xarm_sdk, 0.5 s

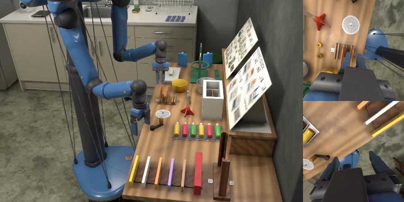R 520 -248 141, 0 0 -100, 0 -100 0, 94. L 363 180 147, 11 -24 -96, -91 -41 0, 22. Base. Camera 1268 -1237 1063, -48 70 -53, 84 55 -3
right.set_servo_cartesian([519.6, -248.2, 141.2, 180.0, 0.0, 0.0])
right.set_gripper_position(850)
left.set_servo_cartesian([363.2, 180.3, 146.7, 179.7, -15.4, -65.5])
left.set_gripper_position(196)
base.move(0.0, 0.0, 0.0)

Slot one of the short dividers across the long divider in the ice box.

right.set_servo_cartesian([519.4, -248.2, 141.3, 180.0, 0.0, 0.0])
left.set_servo_cartesian([364.4, 181.9, 100.7, 180.1, -15.1, -65.6])
base.move(-0.1, -0.1, 0.0)
